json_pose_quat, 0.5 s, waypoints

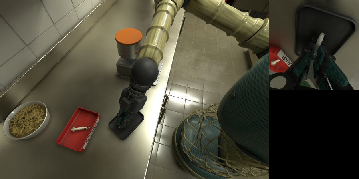R 606 315 41, 17 47 -87, -94 34 0, 10. Camera 483 461 536, 24 -51 -83, -92 -39 -2
{"arm": {"position": [0.606, 0.315, 0.041], "rotation": [0.213, -0.553, 0.792, 0.148], "gripper": 0.010}}

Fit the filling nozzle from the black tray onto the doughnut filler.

{"arm": {"position": [0.606, 0.314, 0.052], "rotation": [0.216, -0.551, 0.792, 0.148], "gripper": 0.000}}
